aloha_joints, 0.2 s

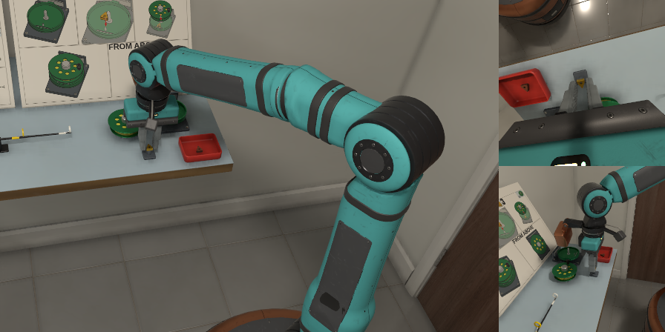R joints -52 -2 115 0 67 29, 397 435 36, 0 0 -100, -39 92 0, 18. Camera -626 282 1030, 71 -6 -70, 8 -98 16
[-0.913, -0.033, 2.009, 0.000, 1.163, 0.508, 0.16]

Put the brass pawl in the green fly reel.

[-0.912, -0.032, 2.009, 0.000, 1.164, 0.506, 0.00]
